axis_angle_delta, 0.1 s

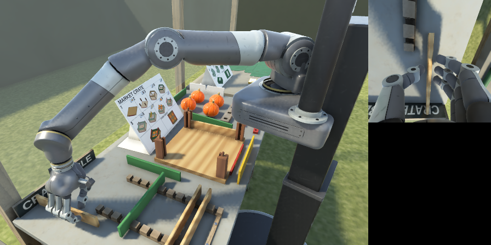R 464 607 55, -3 7 -100, -32 94 8, 22, tips 0 -24 176, 30 22 178, 0 22 178, -30 21 178. Base. Camera -151 740 677, 57 -65 -51, -76 -65 -2

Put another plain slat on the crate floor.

position: 0.1 0.1 -0.5; rotation: 0.67 -0.73 0.10 0.2; gripper: 1.4; thumb: 0.0 0.5 0.0; index: 0.0 -0.3 0.0; middle: 0.0 -0.3 0.0; ring: 0.0 -0.5 0.0
base: 0.0 0.0 0.0
